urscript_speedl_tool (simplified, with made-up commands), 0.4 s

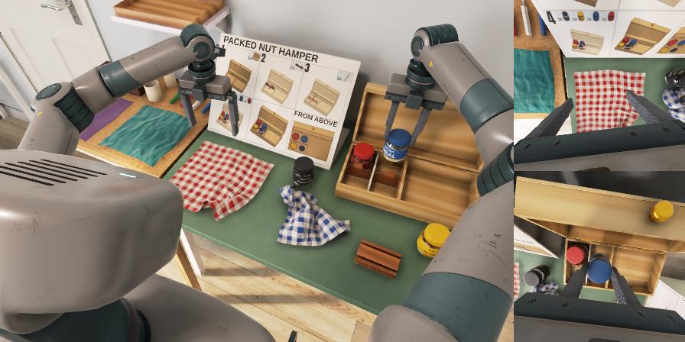R 347 621 657, -1 100 -1, 91 0 -41, 55. L -163 642 753, 0 100 0, 94 0 -33, 128. Base. Camera 1569, -4 75 66, 100 5 0

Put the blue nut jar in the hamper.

right: speedl(in_tool([0.002, 0.000, 0.010, 0.00, 0.00, 0.00]), a=5)
right: rq_move(165)
left: speedl(in_tool([-0.001, 0.001, -0.001, 0.00, 0.00, 0.00]), a=5)
left: rq_move(0)
set_base([0.000, 0.000, 0.000])
